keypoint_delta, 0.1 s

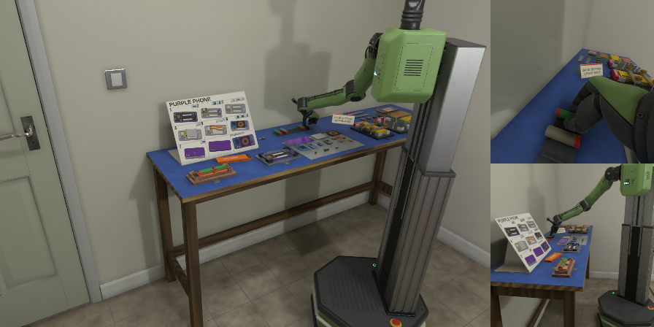R 372 693 1972, -14 90 42, 86 -10 50, 11, tips 15 28 124, 15 65 126, 7 43 74, -10 40 66. Base. Camera 722, 0 44 90, 100 -1 0

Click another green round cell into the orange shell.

R501506500503498504492500497t500504500i500494500m500500499r500500500
